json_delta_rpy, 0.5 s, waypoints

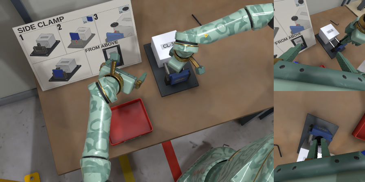R 515 -80 126, 0 0 -100, -18 98 0, 12. L 605 90 228, 26 -67 -70, -93 -37 0, 110. Base. Camera 271 345 1273, 23 -20 -95, -67 -74 0

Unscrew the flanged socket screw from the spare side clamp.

{"right": {"position": {"x": 0.5, "y": 0.1, "z": -0.6}, "rotation": {"roll": 0.0, "pitch": 0.1, "yaw": 69.1}, "grip": 0.00}, "left": {"position": {"x": 0.4, "y": 0.1, "z": -0.1}}}
